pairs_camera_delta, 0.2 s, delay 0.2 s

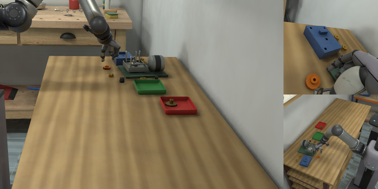R -146 -159 1874, -23 81 53, 76 -19 62, 27, tips 12 12 105, 13 66 105, 5 37 62, -8 34 55. Base. Camera 549, 4 -94 -34

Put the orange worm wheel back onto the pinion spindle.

position x=-1 y=+5 z=+2 rotation rx=-0.2 ry=+0.1 rz=+0.0 grip=-1 thumb thumb_x=+0 thumb_y=+0 thumb_z=-1 index index_x=+0 index_y=+0 index_z=+0 middle middle_x=+0 middle_y=+0 middle_z=-1 ring ring_x=+0 ring_y=+0 ring_z=+0 | base forward=+0 left=+0 turn_left=+0.0
